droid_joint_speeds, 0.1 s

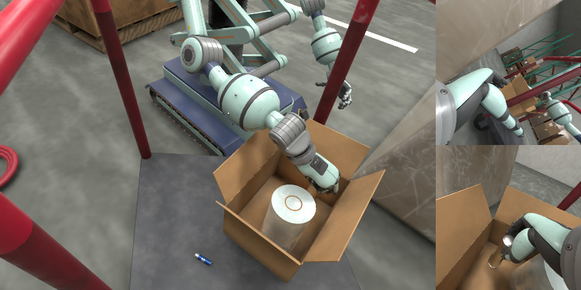R joints 36 19 -12 56 45 -57 -14, 665 -274 341, -7 24 -97, 98 20 -2, 21, tips 15 29 124, 24 66 125, 6 63 125, -10 43 56. L joints 15 25 -43 52 -13 60 135, 466 106 338, -11 -98 17, -99 11 3, 96, tips 15 12 123, 21 -106 124, 4 -106 125, -13 -107 122. Torso joints 22. Camera 777 -740 935, -49 45 -75, 66 75 1

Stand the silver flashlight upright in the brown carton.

[-0.02, -0.01, 0.01, -0.06, 0.02, 0.06, -0.06, 0.94, 0.000, 0.000, 0.000, 0.000, 0.000, 0.000, 0.000, 0.000, 0.000, 0.000, 0.000, 0.000, 0.00, 0.00, 0.00, 0.00, 0.00, 0.00, 0.00, 0.00, 0.000, 0.000, 0.000, 0.000, 0.000, 0.000, 0.000, 0.000, 0.000, 0.000, 0.000, 0.000, 0.000]
